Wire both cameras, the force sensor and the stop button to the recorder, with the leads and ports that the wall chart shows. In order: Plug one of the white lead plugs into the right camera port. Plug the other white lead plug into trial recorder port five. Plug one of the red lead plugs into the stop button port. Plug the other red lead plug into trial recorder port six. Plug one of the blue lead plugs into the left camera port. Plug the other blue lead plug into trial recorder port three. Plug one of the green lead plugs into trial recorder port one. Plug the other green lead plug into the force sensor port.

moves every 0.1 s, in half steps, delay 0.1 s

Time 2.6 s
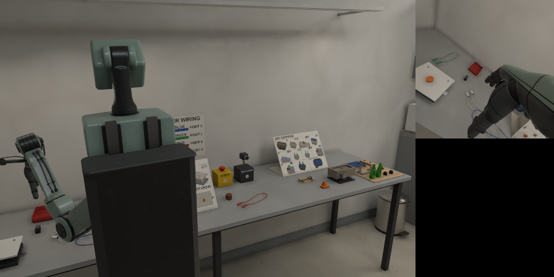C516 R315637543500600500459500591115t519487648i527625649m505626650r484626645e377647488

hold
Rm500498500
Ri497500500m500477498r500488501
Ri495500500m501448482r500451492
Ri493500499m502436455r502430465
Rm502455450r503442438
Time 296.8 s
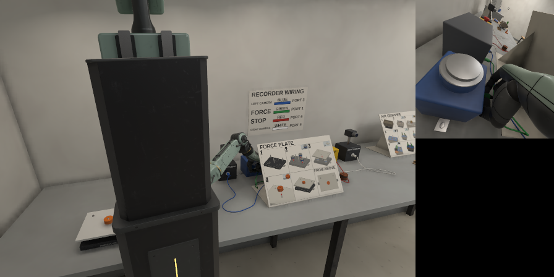C520 R565655525496599514600504499000t519544626i526568630m508554575r486551567e484620449

R487500531
R489500528
R489500525
R488500526
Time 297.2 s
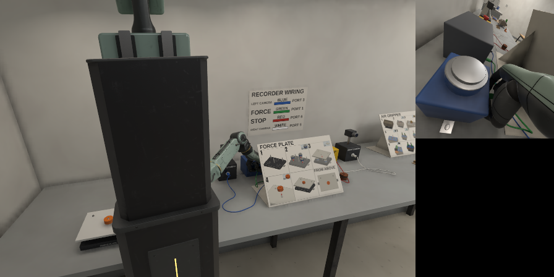C520 R565655527496599514600505497000t518545626i526569631m508554575r486551567e484619451

hold
R496502505500498500500
hold
hold
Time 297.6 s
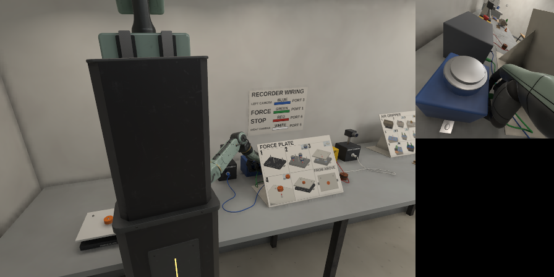C520 R565655527496599515600505497000t519544626i526569631m508554575r486551567e484620451

hold
R496500507498500499500
hold
R495500506498498499500
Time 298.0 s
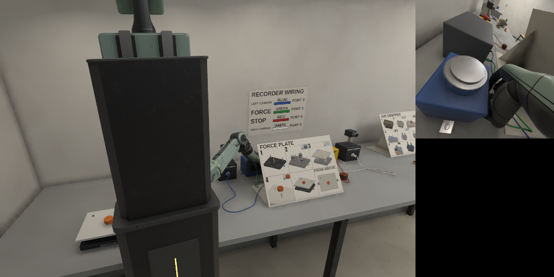C520 R565655527496599514600505496000t519544626i526569631m508554575r486551567e484620451

R496500502
R497500497
R498500496
R498498496
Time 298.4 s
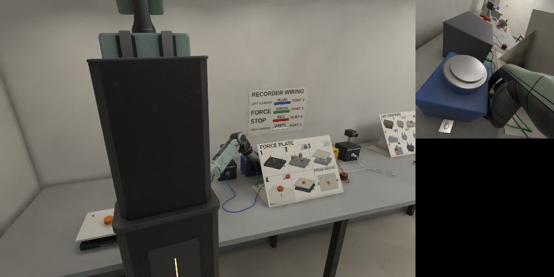C520 R565655527496599514600504497000t520544626i526569631m508554575r486551567e484620450

hold
R498500499
hold
hold
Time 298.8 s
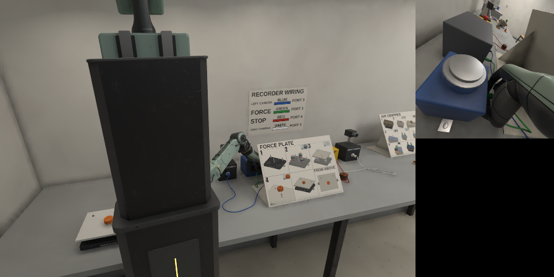C520 R565655526496599514600504497000t521544626i526569631m508554575r486551567e484620450

R501498490
R502496483500498500500t503512496i501485491
R495490472502496501500t503509497i501487493
R485482463503492505500t503505499i499491495m500501499r500501499
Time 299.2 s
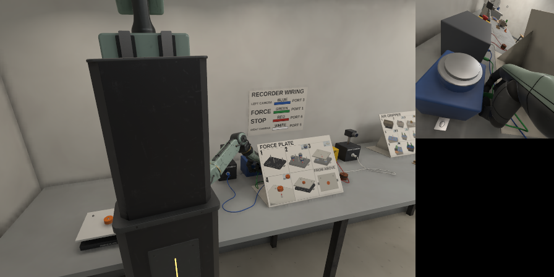C520 R565655524496599514600504498000t520544626i528568631m508554575r486551567e484621449

R466478463508484509500t503503501i498494497
R451476468509476511500t503504500i499492496
R449484474508470509500t503506498i501491495m500500501r500500501
R454496476506466505500t502508497
